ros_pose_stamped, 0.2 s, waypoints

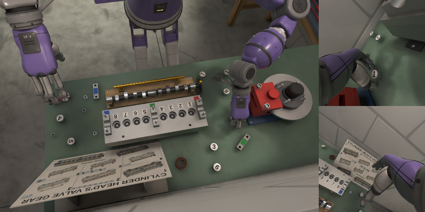R 427 -326 399, 0 0 -100, 100 0 0, 96, tips 15 -12 123, 21 106 124, 4 106 125, -13 107 122. L 509 234 35, 7 25 -97, -97 26 0, 44, tips 15 -17 124, 24 -76 125, 6 -76 125, -10 -40 66. Base. Camera 720 -148 868, -35 9 -93, 18 98 3
right_pose: {position: {x: 0.4270, y: -0.3263, z: 0.3992}, orientation: {x: -0.707, y: -0.707, z: 0.001, w: 0.001}}
right_gripper: {position: 0.0960}
right_thumb: {thumb_x: 0.0149, thumb_y: -0.0120, thumb_z: 0.1231}
right_index: {index_x: 0.0211, index_y: 0.1056, index_z: 0.1242}
right_middle: {middle_x: 0.0039, middle_y: 0.1063, middle_z: 0.1253}
right_ring: {ring_x: -0.0126, ring_y: 0.1067, ring_z: 0.1216}
left_pose: {position: {x: 0.5085, y: 0.2335, z: 0.0345}, orientation: {x: -0.603, y: 0.787, z: 0.080, w: 0.103}}
left_gripper: {position: 0.0436}
left_thumb: {thumb_x: 0.0151, thumb_y: -0.0174, thumb_z: 0.1242}
left_index: {index_x: 0.0236, index_y: -0.0759, index_z: 0.1252}
left_middle: {middle_x: 0.0061, middle_y: -0.0762, middle_z: 0.1251}
left_ring: {ring_x: -0.0100, ring_y: -0.0402, ring_z: 0.0664}
base: {forward: 0.0000, left: 0.0000, turn_left: 0.000}

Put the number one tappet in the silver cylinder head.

right_pose: {position: {x: 0.4268, y: -0.3263, z: 0.3997}, orientation: {x: -0.707, y: -0.707, z: 0.001, w: 0.001}}
left_pose: {position: {x: 0.5086, y: 0.2335, z: 0.0255}, orientation: {x: -0.603, y: 0.787, z: 0.079, w: 0.103}}
left_gripper: {position: 0.0440}
left_thumb: {thumb_x: 0.0153, thumb_y: -0.0175, thumb_z: 0.1242}
left_index: {index_x: 0.0234, index_y: -0.0754, index_z: 0.1249}
left_middle: {middle_x: 0.0061, middle_y: -0.0764, middle_z: 0.1250}
left_ring: {ring_x: -0.0093, ring_y: -0.0402, ring_z: 0.0660}
base: {forward: -0.0001, left: 0.0001, turn_left: 0.000}
